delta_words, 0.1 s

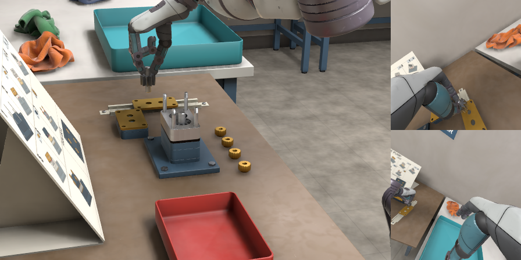R 57 141 1795, 0 100 0, -99 0 -13, 119, tips 21 -14 152, 30 130 154, 6 130 155. L -105 476 1446, -5 100 0, 97 5 25, 0, tips 21 -45 153, 24 -72 155, 9 -56 79. Camera 585, 0 40 92, 100 -1 0

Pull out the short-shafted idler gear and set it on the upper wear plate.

R right 0 L right 1 down 5 near 1 tipaway 0t502488497i502512496m500500500
